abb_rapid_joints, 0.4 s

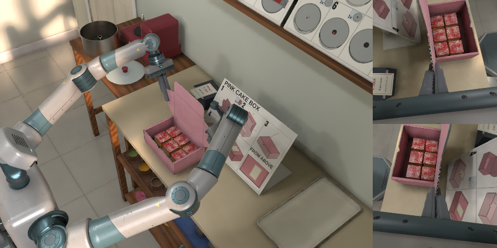R joints 105 24 -79 49 -65 98 -57, 759 -159 976, -1 47 -88, 100 -1 -1, 2. L joints 104 24 -75 49 -68 99 -56, 758 156 974, 0 -47 -88, -100 0 1, 2. Torso joints 456. Base. Camera 58 -981 2156, 40 57 -71, 82 -58 0
T_ROB_R: MoveAbsJ [105.2,24.2,-79.3,48.6,-65.3,98.1,-57.3], vmax, fine, tool0;
T_ROB_R: g_MoveTo 2.4;
T_ROB_L: MoveAbsJ [103.7,23.9,-75.4,49.3,-68.4,99.3,-56.4], vmax, fine, tool0;
T_ROB_L: g_MoveTo 2.3;
Set_torso [456.4];
Set_base [0.0,0.0,0.0];

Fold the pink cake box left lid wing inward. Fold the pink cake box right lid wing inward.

T_ROB_R: MoveAbsJ [105.5,28.5,-79.9,59.3,-66.6,92.4,-44.2], vmax, fine, tool0;
T_ROB_R: g_MoveTo 0.0;
T_ROB_L: MoveAbsJ [102.9,28.1,-74.2,59.5,-70.5,94.8,-42.7], vmax, fine, tool0;
T_ROB_L: g_MoveTo 0.0;
Set_base [0.0,-0.1,0.0];
